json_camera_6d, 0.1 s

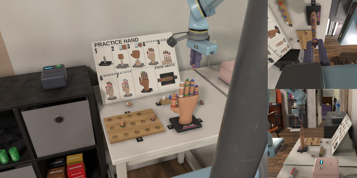R 213 -96 792, 2 86 52, 45 45 -77, 13. Base. Camera 608, -3 -86 -51
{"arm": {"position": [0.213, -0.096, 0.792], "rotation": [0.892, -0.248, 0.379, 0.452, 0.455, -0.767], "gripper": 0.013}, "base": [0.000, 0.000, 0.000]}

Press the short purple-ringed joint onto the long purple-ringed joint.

{"arm": {"position": [0.237, -0.071, 0.815], "rotation": [0.862, -0.285, 0.419, 0.506, 0.435, -0.745], "gripper": 0.008}, "base": [0.000, 0.000, 0.000]}
